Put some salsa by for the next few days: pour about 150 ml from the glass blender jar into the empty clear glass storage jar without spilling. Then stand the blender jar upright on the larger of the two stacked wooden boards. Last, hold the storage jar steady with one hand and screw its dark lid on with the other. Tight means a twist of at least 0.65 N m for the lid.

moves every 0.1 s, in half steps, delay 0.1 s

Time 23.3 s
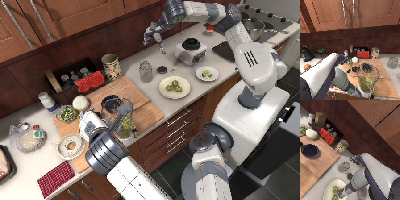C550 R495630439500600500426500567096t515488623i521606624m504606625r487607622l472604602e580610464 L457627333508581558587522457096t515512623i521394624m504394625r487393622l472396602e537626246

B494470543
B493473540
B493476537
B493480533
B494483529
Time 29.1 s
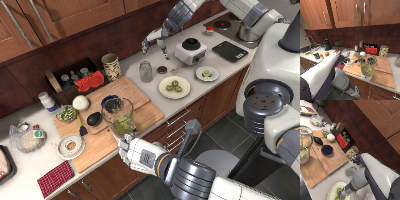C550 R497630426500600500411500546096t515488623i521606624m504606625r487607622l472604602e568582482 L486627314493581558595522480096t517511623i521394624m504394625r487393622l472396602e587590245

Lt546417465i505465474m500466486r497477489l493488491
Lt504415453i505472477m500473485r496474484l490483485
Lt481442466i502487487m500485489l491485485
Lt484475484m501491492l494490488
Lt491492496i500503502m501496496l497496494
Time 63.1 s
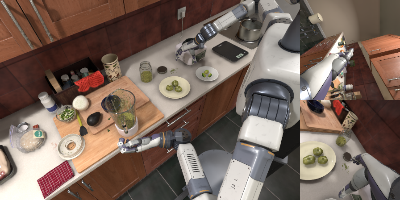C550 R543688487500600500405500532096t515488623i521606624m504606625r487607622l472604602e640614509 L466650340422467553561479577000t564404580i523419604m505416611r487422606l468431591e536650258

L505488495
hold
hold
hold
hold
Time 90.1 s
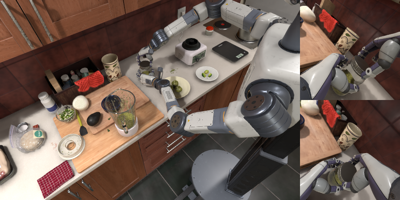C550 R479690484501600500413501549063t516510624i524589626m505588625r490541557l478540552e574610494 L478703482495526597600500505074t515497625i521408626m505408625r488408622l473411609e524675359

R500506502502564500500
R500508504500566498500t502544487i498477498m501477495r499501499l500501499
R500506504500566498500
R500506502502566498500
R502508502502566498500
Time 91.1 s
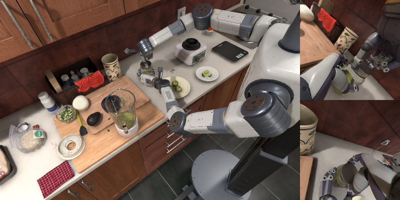C550 R478690484500600501505499600060t498512622i528585626m510589625r490543556l478542551e554616474 L479703482498525597600500502074t513498624i521409626m504408626r488408622l473411609e523674359

R500500500498480500500t528545488 L498502500500498500500t507454491
Rt530545488i493481498 L501500504
Rt529546487m497477495
R500502504500504500500t521546486i495479498
Lt503456492i500528498
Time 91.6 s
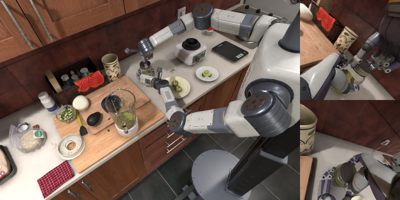C550 R479690484500600500494500600062t509510624i525587626m506586625r490543556l478542551e557615477 L479703483499526597600500501074t516496624i520407626m504407626r488408622l473411609e523674359

R496502498 L496500498500500500500
Rt522547486m499479495
hold
hold
L502500500t501456492
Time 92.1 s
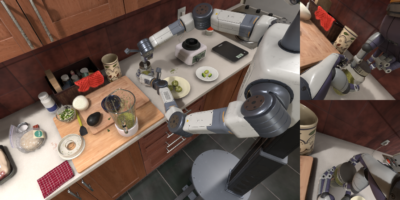C550 R478690484500600500494500600062t511510624i525587626m506586625r490543556l478542551e557615477 L478703482501526597600500498074t516496624i520407626m504407626r488408622l473411609e522674359

Ri495477497
hold
Rt514532494i497485499m499486498 Lt501470497i500518500m500510499r500505500
R498504502500502500500t504508500i500497500m500497500 Lt500493500i500504500m500502500r500501500
Rt500499500i501501500m500501500 Lt500502500i500499500m500499500r500499500l500498500
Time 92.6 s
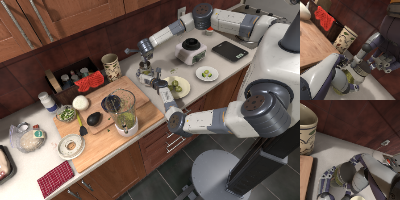C550 R478690484500600500493500600063t510509624i525588626m506586625r490543556l478542551e557615477 L478703482501526597600500499075t515497624i521406625m504406626r487407622l473411609e522674358

R498504502500502500500t501497500i500504500m500503500 Lt501504500i500497500m500497500r500497500l500496499
Rt503493500i500507500m500506500r500499501l500500501 Lt501508499i500494500m500494500r500494500l500493497
Rt505480499i499514500m500519500r500498503l500498504 Lt501518497i500492499m500488499r500491500l501490496
Rt504478498r500497505l500499503 Lt500513498i500494499r500492500l500490496
Rt503488498i499508498r500499506l501498505 Lt499506499i500495499r500493500
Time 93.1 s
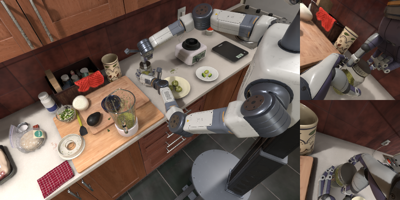C550 R478690484500600500494500600096t513489623i525603625m506604626r490541559l478540554e556615477 L478703482499526597600500501096t516514622i521397625m504395625r487397622l473402605e523674359

Rt501498500i499503499l501500503 Lt499499501m500499500l498494497
Rt501502501r500499503l500501503 Ll499496498
Rr500500502l500500502
Rt500501500r500500502
R500496498r500500502 L500500498t500499500
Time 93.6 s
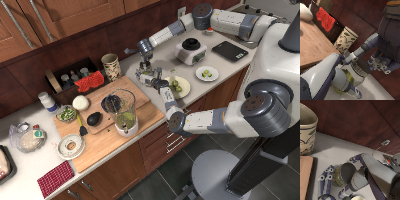C550 R478690484500600500494500600096t515487623i524605624m506607625r490540565l478540558e556615477 L478703482499526597600500501096t515513623i521394624m504394625r487393622l472396602e523674359

R500482498500504500500l501500501 L503496492500498500500
R502462500l501500501 L506492483500496500500
R506436503500504500500 L504488466
R521424509l500499501 L502482450
R552430523 L502476434
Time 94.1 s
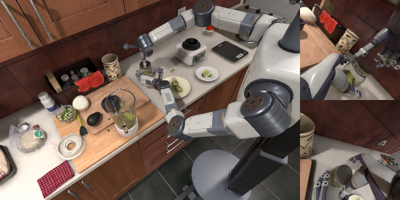C550 R480679485500600500496500600096t515488623i524605624m506607625r490540566l479539559e558609479 L479701476497526597600500503096t515512623i521394624m504394625r487393622l472396602e521676351

R582450537 L505468426
R599468545500500500500 L513458427
R603478547 L524446439
R601482547 L534436456
R595484542 L540428469
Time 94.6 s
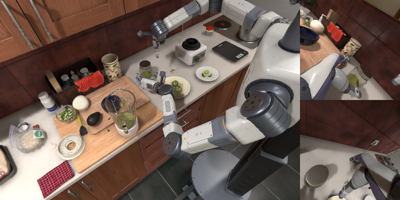C550 R503670495500600501496499600096t515488623i524605624m506607625r490540566l478539560e580600497 L483689459497526597600500503096t515512623i521394624m504394625r487393622l472396602e515676332

R580486534 L541424477
R563488528 L543422477e478480481
R542492519 L543424477
R523496511 L541426479
L537432480
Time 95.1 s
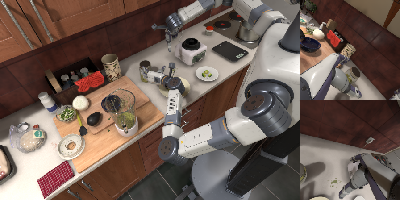C550 R518667501500600500496500600096t515488623i524605624m506607625r490540566l478539560e594599504 L494670453497526597600500503096t515512623i521394624m504394625r487393622l472396602e510671327

R502500502 L530444484
L520462488
L511476493
hold
L502498500
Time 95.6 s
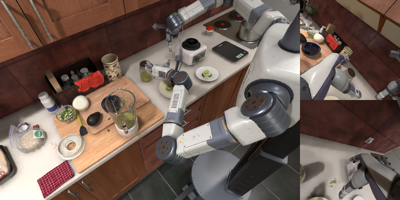C550 R518667502500600500496500600096t515488623i524605624m506607625r490540566l478539560e595599504 L499660450497526597600500503096t515512623i521394624m504394625r487393622l472396602e508670327

hold
L500500500
hold
hold
hold
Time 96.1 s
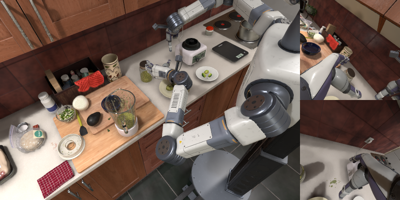C550 R518667501500600500496500600096t515488623i524605624m506607625r490540566l478539560e594599504 L499660450497526597600500503096t515512623i521394624m504394625r487393622l472396602e508670327

hold
hold
hold
hold
hold
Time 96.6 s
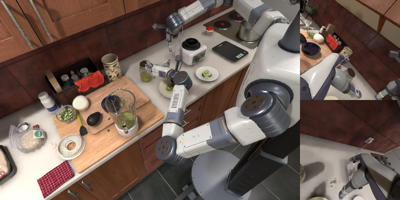C550 R518667501500600500496500600096t515488623i524605624m506607625r490540566l478539560e594599504 L499660450497526597600500503096t515512623i521394624m504394625r487393622l472396602e508670327

hold
hold
hold
hold
hold
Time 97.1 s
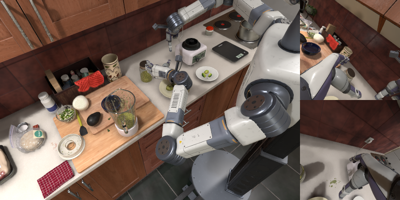C550 R518667501500600500496500600096t515488623i524605624m506607625r490540566l478539560e594599504 L499660450497526597600500503096t515512623i521394624m504394625r487393622l472396602e508670327

hold
hold
hold
hold
hold
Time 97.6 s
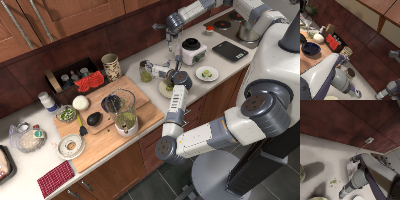C550 R518667501500600500496500600096t515488623i524605624m506607625r490540566l478539560e594599504 L499660450497526597600500503096t515512623i521394624m504394625r487393622l472396602e508670327

done
